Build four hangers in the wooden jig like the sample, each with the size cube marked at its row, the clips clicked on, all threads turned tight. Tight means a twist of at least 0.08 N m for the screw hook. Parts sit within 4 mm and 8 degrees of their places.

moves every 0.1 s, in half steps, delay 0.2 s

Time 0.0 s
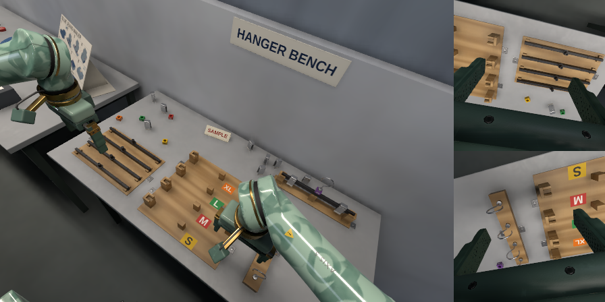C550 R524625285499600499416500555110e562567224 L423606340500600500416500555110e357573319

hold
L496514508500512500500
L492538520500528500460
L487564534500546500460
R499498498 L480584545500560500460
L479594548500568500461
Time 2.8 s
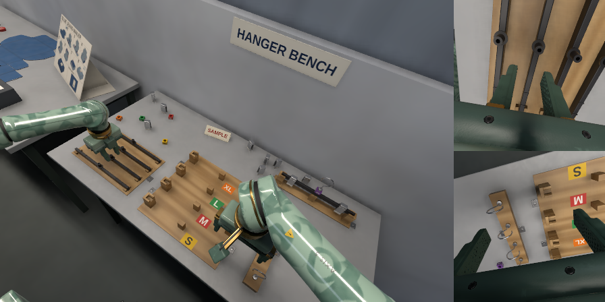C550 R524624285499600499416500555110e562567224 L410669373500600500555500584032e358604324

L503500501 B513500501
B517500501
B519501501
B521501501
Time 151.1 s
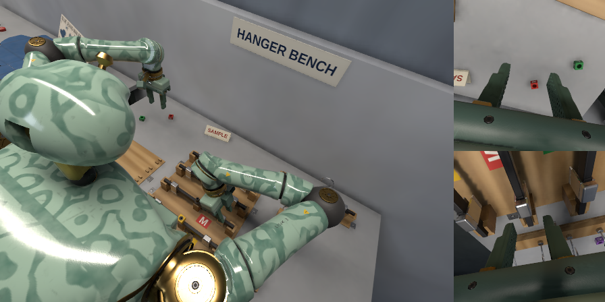C550 R523656316531593480559498581036e570596296 L442641425500600499409501542050e375586398

R588442497524550508500 L423554563501476502500
R592450489525554510500 L426560560500476500500
R588456480523558511500 L434568553502478499500
R584460473521560512500 L446570544503482501500
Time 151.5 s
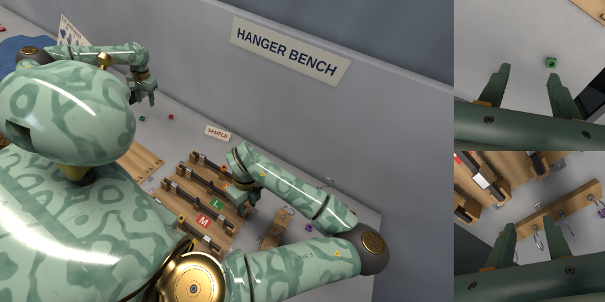C550 R541644316519597487584491554036e578592269 L425653439500600499403500524050e367593396

R577466465517558513500 L464562530503488501500
R568472457515556514500 L483550517
R552478461513546512500 L494528506
R536484468508534510500
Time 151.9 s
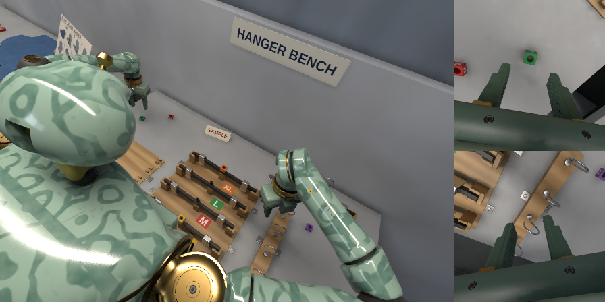C550 R557636308505600496599496512036e577594243 L417667446500600499401500514050e366598396

R519492481504518505500 L500500500
hold
hold
hold
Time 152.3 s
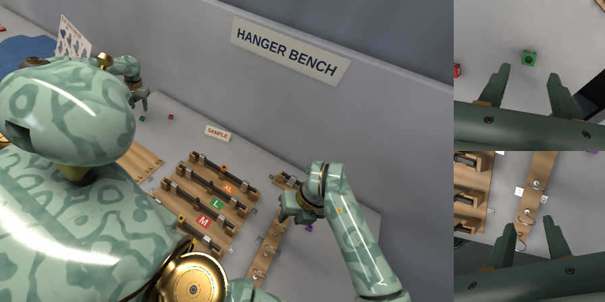C550 R562634304500600500600500495036e575595235 L416668446500600500401500515050e366599396

hold
hold
L500534500
L500566500
L500566500500498500500
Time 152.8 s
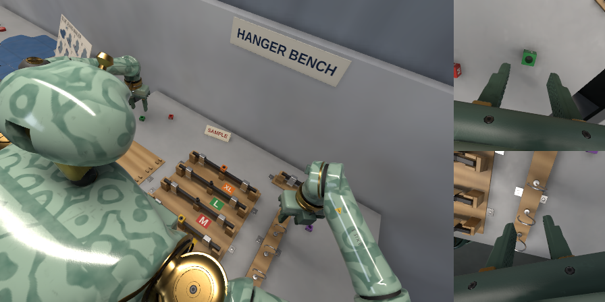C550 R562634304500600500600500496036e575595235 L417669446500600500401500515050e367600396

L500550500
L500534500
L500524500
L500512500
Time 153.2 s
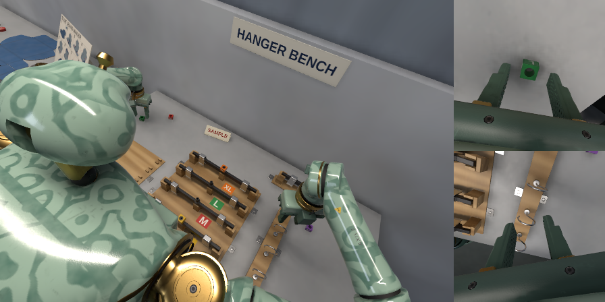C550 R562634304500600500600500496036e575595235 L417682446500600500401500514050e369605397

L499504498
hold
hold
L500498500500500500460
